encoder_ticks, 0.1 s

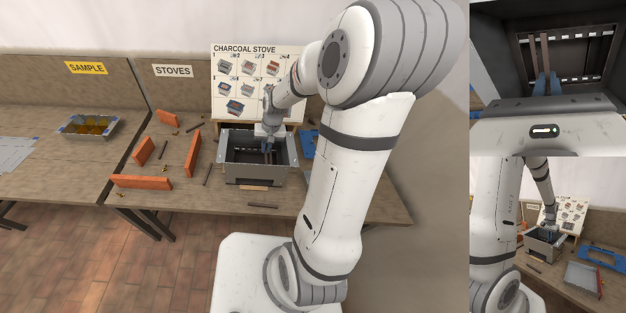R joints -10 17 120 0 43 8, 487 77 119, -1 0 -100, -3 100 0, 9. Torso joints 469. Base. Camera 0 157 674, 62 6 -78, 10 -100 0
1933,2247,3412,2054,2538,2138,9,469,0,0,2048

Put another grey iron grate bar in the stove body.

1931,2256,3418,2053,2522,2140,0,469,0,0,2048
